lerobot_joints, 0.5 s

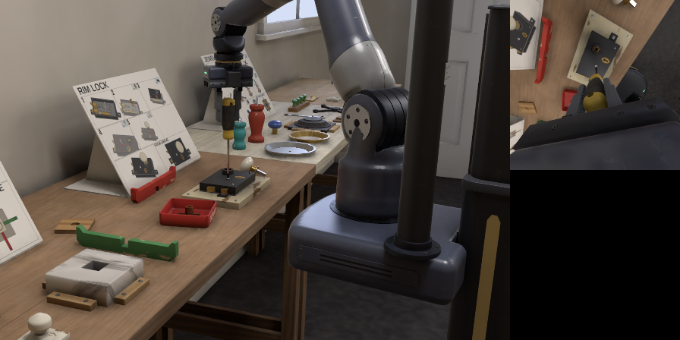R joints 24 37 77 0 66 -165, 512 -198 962, 1 -1 -100, -62 -78 0, 33. Torso joints 484. Base. Camera -315 1121 1266, 47 -84 -27, -87 -50 2
{"j1.pos": 23.7, "j2.pos": 36.9, "j3.pos": 76.8, "j4.pos": -0.1, "j5.pos": 65.5, "j6.pos": -165.4, "grip.pos": 30, "t1.pos": 483.9, "forward.pos": 0.0, "left.pos": 0.0, "turn_left.pos": 0.0}

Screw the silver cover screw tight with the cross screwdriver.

{"j1.pos": 24.3, "j2.pos": 36.9, "j3.pos": 77.4, "j4.pos": -0.3, "j5.pos": 65.1, "j6.pos": -119.4, "grip.pos": 0, "t1.pos": 483.5, "forward.pos": 0.0, "left.pos": 0.0, "turn_left.pos": 0.0}
